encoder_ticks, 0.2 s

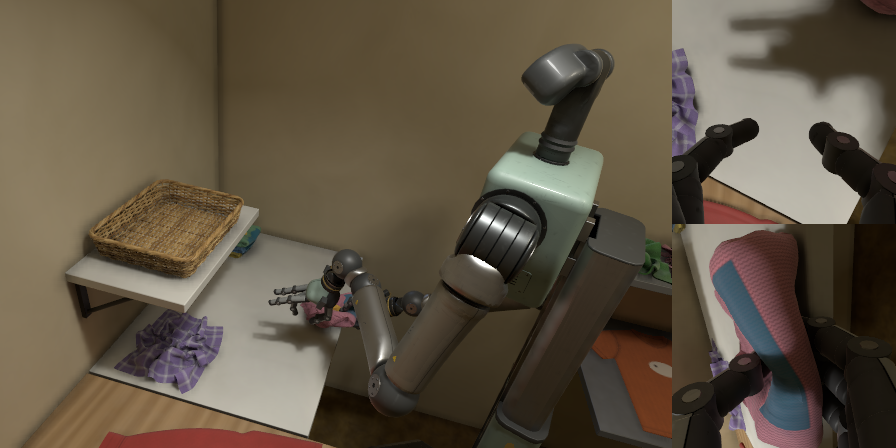R joints -27 -8 -12 92 2 -9 165, 440 -64 826, 82 19 -54, -52 -15 -84, 7, tips 0 -14 145, 23 7 147, 0 11 147, -23 7 147. L joints 8 21 -49 110 36 -88 39, 481 126 936, 38 10 -92, -84 -39 -39, 36, tips 0 28 145, 23 -99 132, 0 -26 146, -23 -102 129. Torso joints 925. Base. Camera 18 928 1833, 39 -75 -53, -84 -52 13
1736,1962,1913,3095,2066,1945,3921,7,0,-14,145,23,7,147,0,11,147,-23,7,147,2142,2290,1492,3295,2461,1043,2488,36,0,28,145,23,-99,132,0,-26,146,-23,-102,129,925,0,0,2048

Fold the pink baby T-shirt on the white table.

1737,1962,1913,3095,2066,1944,3922,0,0,-11,145,23,7,146,0,8,146,-23,7,146,2161,2240,1502,3257,2480,1011,2521,35,0,28,145,23,-103,128,0,-26,146,-23,-103,129,925,0,0,2048
